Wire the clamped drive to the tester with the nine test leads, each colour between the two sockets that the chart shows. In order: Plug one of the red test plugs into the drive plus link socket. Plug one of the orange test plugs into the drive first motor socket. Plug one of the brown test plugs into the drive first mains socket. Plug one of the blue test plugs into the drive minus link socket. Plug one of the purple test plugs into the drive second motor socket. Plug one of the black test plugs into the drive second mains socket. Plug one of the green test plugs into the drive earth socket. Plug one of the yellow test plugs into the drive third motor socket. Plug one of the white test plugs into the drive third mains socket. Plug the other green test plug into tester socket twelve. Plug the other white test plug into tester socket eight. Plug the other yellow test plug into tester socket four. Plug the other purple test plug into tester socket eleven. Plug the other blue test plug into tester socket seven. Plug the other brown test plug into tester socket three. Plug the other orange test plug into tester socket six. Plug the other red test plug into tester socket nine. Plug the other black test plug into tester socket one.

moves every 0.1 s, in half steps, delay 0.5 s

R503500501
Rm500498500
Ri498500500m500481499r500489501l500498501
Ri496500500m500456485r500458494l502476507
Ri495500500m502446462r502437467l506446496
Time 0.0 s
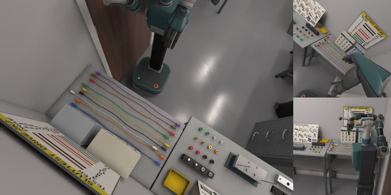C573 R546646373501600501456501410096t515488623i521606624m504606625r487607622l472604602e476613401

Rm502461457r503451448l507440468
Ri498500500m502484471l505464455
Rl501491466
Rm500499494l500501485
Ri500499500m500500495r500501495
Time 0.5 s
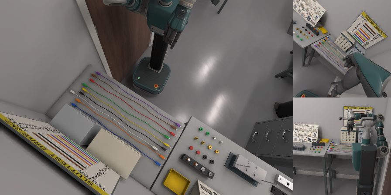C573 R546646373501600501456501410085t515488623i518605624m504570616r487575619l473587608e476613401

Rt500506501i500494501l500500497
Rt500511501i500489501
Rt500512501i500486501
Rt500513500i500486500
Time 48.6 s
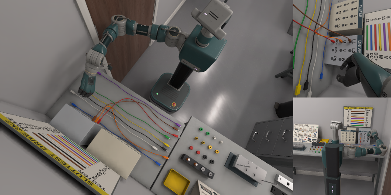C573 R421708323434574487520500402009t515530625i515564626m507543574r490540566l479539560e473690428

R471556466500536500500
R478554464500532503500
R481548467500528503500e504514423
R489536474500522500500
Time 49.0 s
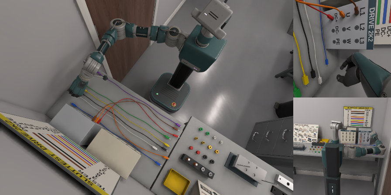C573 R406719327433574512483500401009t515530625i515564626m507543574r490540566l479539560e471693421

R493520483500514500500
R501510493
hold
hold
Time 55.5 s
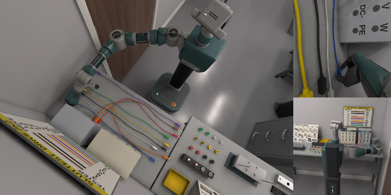C573 R391745320432573503496500400008t515530624i516561626m507545563r490543556l478541551e471701409

R507466498500512500500m500500502r500500502l500500502
R508466494500524500500m500500502r500500502
R511476491500538500500m500500502l500500502e498488469
R512488489500540500500m500500502
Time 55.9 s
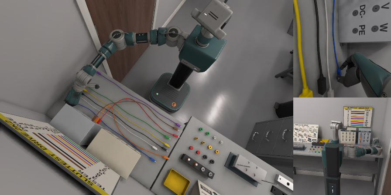C573 R391744320432573503496500400009t515529624i515564626m506543570r490540563l479539556e471701409

R508492494500532500500m500501502
R505496497500520500500
hold
hold
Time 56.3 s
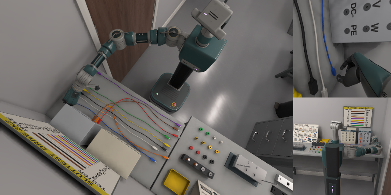C573 R392738319433573511484500401008t515530624i515564626m506542572r490541565l479539559e471699408

R504498501
hold
R501500501
R497508506500496500500
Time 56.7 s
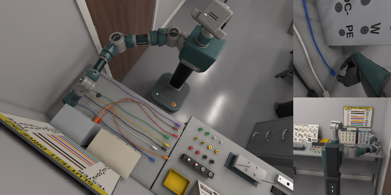C573 R393737318436573524464500407009t515530624i515564626m506543574r490541566l478539560e471698402

R495516509500494500500
R493524510501492501500
R495526506500492500500
R499526504500494500500
R500518503
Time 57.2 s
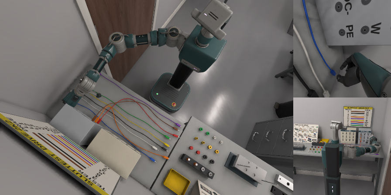C573 R393737318436573524464500407009t515530624i515564626m506543574r490541566l478539560e471698402

R501512501
R503506500
hold
Ri500501500
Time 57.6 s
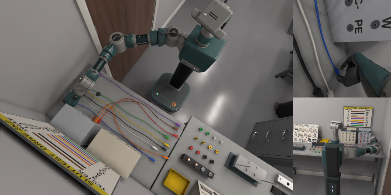C573 R391743320435573521469500405009t515530624i515564626m506543574r490541566l478539560e471700404

Rt501499500
hold
Rt501505500i500495500
R504500501
R504498501i501494500
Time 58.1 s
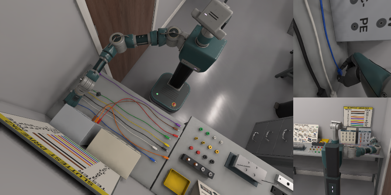C573 R391745320435573521470500405009t514530624i515564625m506543574r490541566l478539560e472701404

Rt501505500i501493500
Rt500505500i501493500
Rt501505498i501493497
Rt502515494i503483492m500500497r500500498l501501498
Rt503525489i505474487r500500497
R504494501t503521492i504479491m500500497r500500497l501500497
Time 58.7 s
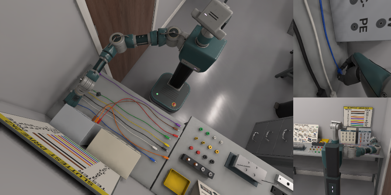C573 R391745320435573521470500405003t515534624i515560626m506543574r490541566l478539560e472701404

R504486501500498500500t503521491i504478490m500500497r500500497l500500498
R511474502499494501500t503520492i504479491m500500497r500500497l500500498
R524462506499486501500t502512496i502487495m500500497r500500497l500500498
R543454512500476500500m500500497r500500497l501501498
